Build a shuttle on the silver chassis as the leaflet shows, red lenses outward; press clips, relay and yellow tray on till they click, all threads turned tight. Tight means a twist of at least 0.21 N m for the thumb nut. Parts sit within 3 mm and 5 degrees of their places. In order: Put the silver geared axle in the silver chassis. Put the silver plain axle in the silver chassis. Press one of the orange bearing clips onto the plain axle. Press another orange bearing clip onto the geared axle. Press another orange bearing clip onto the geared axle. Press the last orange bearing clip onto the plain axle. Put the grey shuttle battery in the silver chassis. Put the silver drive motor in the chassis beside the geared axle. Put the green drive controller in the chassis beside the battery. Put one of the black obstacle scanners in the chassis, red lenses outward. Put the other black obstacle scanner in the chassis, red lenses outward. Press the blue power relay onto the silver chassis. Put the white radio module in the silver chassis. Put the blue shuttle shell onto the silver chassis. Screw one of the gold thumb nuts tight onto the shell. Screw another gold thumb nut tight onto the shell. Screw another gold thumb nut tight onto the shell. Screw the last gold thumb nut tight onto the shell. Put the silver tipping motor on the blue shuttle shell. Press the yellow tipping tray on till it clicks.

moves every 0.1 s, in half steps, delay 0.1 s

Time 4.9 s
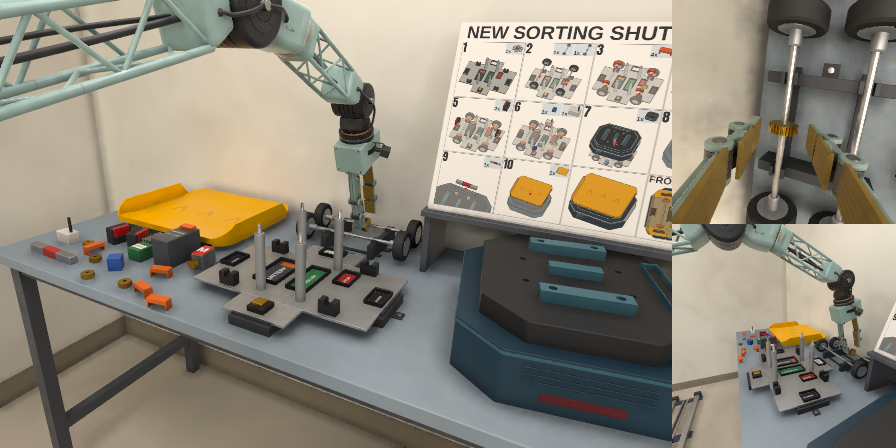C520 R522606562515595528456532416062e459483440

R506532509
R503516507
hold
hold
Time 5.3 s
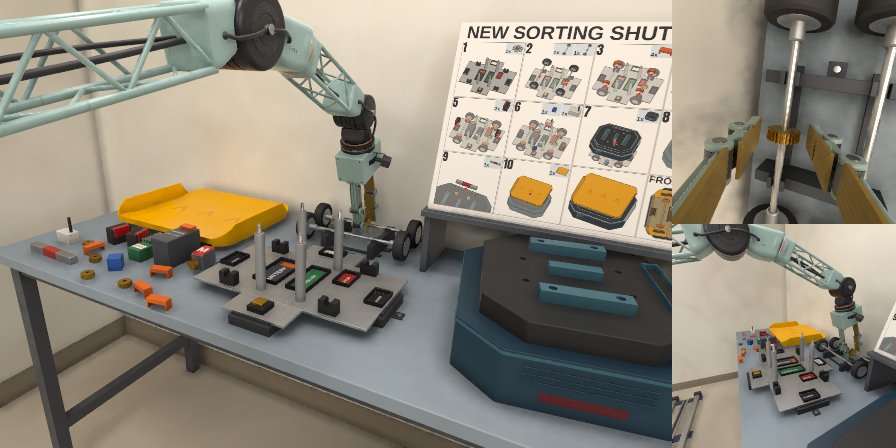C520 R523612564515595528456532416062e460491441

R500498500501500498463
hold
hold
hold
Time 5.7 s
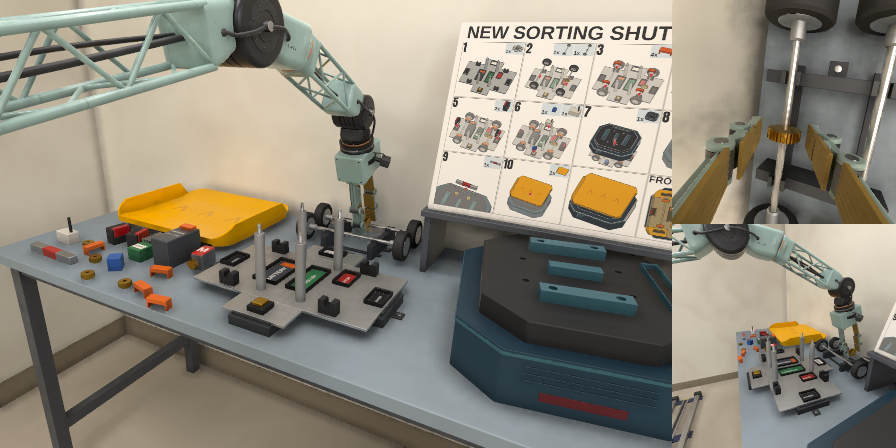C520 R523611564515594529456533416054e460490441

hold
hold
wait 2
R500480500
R501454498499502502500
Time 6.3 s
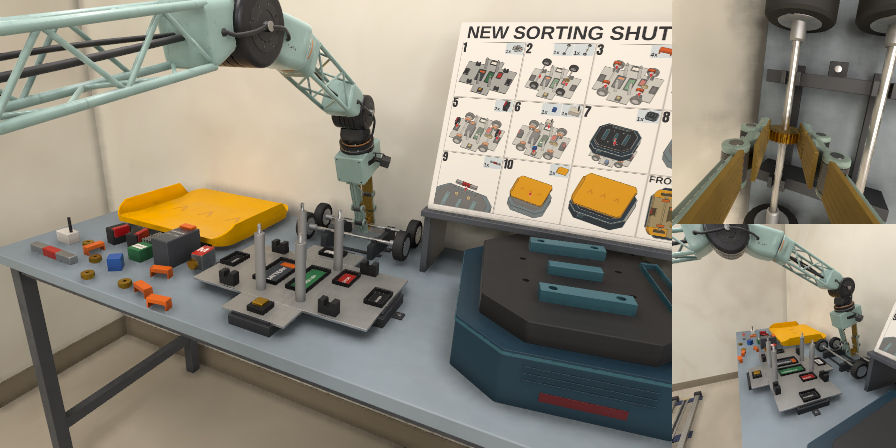C520 R523611564515594529456533416037e460490441

R500414493499510504500
R498384486500518507500
R494376471499528512500
R493378455497536515500
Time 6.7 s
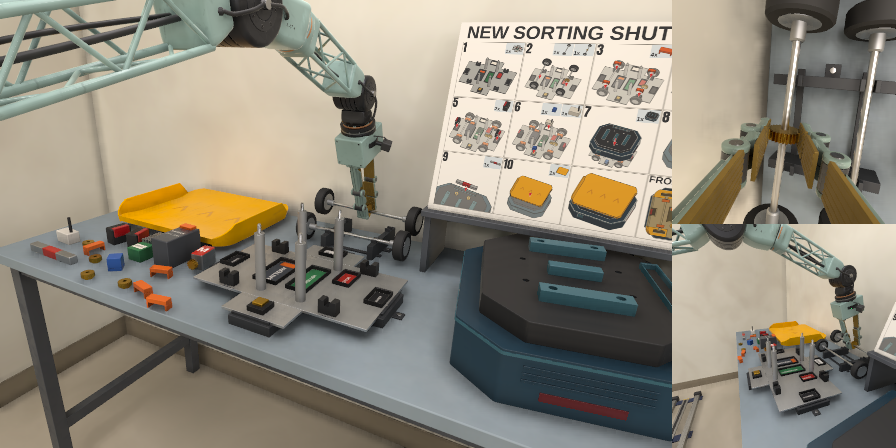C520 R523597562515595528449532420037e459480439

R491388437496538516500
R489394420494538515500
R486408406494540515500
R484422395494540515500
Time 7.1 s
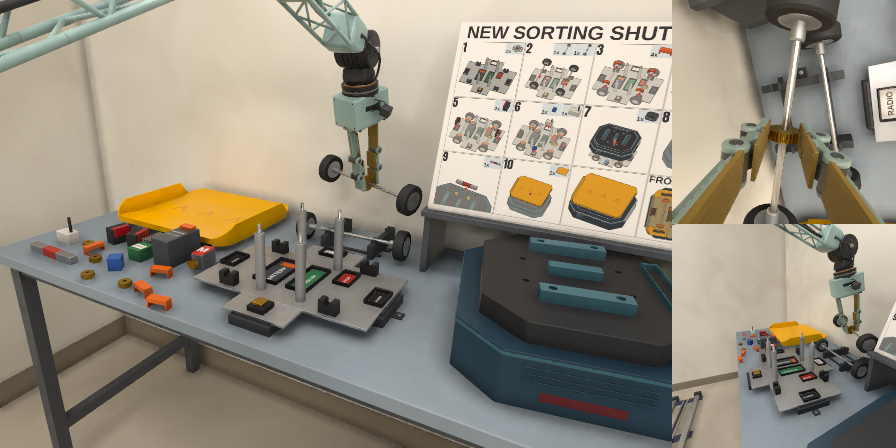C520 R521574550513596524426525438037e457457431

R485440388492538514500
R483452379489538515500
R481470376489540515500
R482484374491540513500
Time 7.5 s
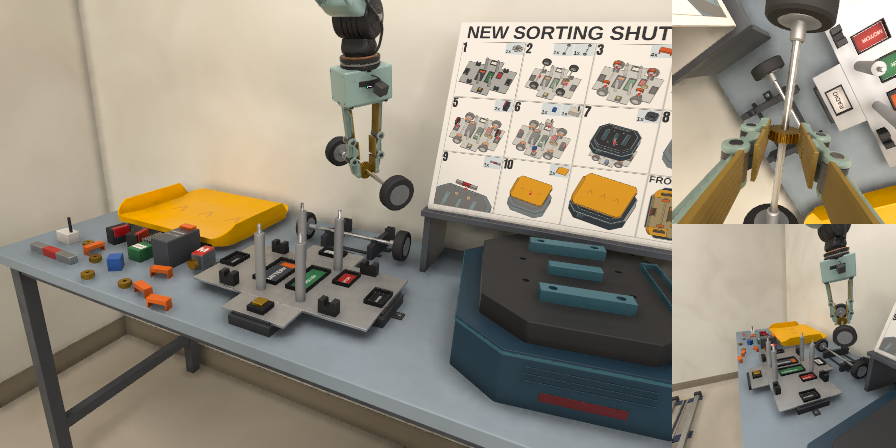C520 R518561527510598519409517462037e455433417

R482498374491540513500
R481512376489540512500
R483534379487540511500
R483548384487540511500
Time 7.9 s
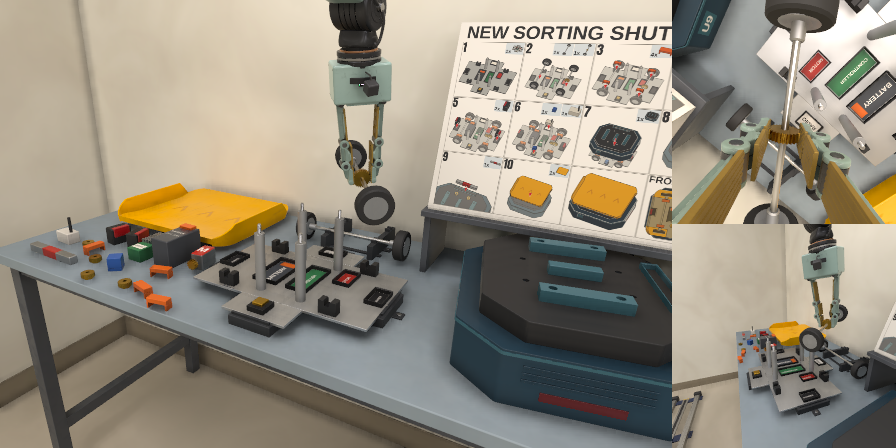C520 R515562501507599514401508491037e454417404

R484566395487540511500
R487582409489540509500
R489598426490540507500
R492608443490538507500
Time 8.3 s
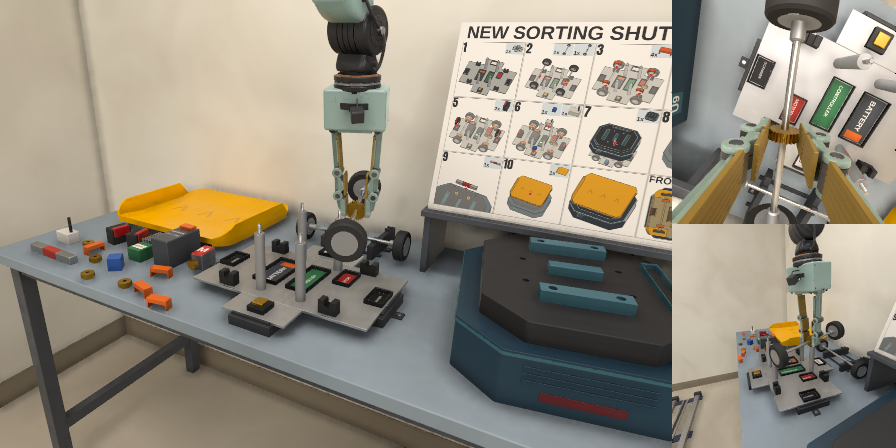C520 R511575479503600507402502522037e457415399

R494600464491532506500
R497584480492524504500
R499554492
R500528497
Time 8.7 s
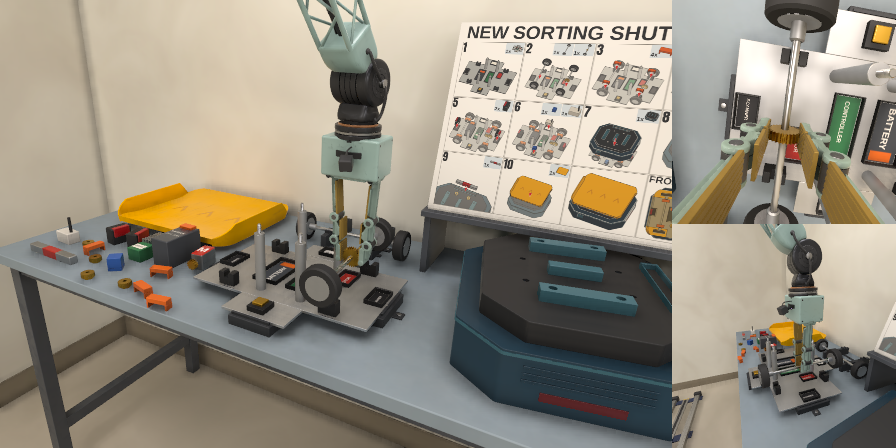C520 R510597470499600500411499545037e464425405

R498508499501500498500
hold
hold
hold
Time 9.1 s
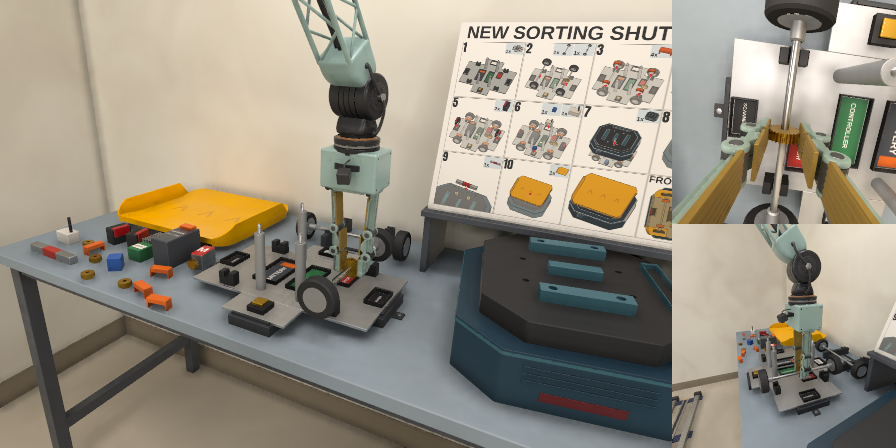C520 R510601470500600500411500546037e464428407

R500514500
R502528501
R502534501
R500524500
